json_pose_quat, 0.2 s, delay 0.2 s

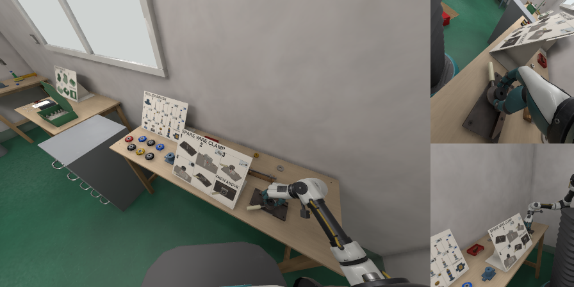R 350 -295 65, 0 0 -100, 45 89 0, 30, tips 16 22 125, 24 67 126, 6 67 125, -10 43 56, -22 42 51. Base. Camera 73 -10 765, 70 -4 -71, -6 -100 0
{"arm": {"position": [0.350, -0.295, 0.065], "rotation": [0.000, 0.233, 0.972, 0.002], "gripper": 0.030, "thumb": [0.016, 0.022, 0.125], "index": [0.024, 0.067, 0.126], "middle": [0.006, 0.067, 0.125], "ring": [-0.010, 0.043, 0.056], "little": [-0.022, 0.042, 0.051]}, "base": [0.000, 0.000, 0.000]}

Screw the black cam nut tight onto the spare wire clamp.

{"arm": {"position": [0.352, -0.313, 0.066], "rotation": [0.000, 0.225, 0.974, 0.003], "gripper": 0.038, "thumb": [0.015, 0.021, 0.125], "index": [0.024, 0.073, 0.126], "middle": [0.006, 0.074, 0.125], "ring": [-0.010, 0.041, 0.062], "little": [-0.022, 0.040, 0.055]}}
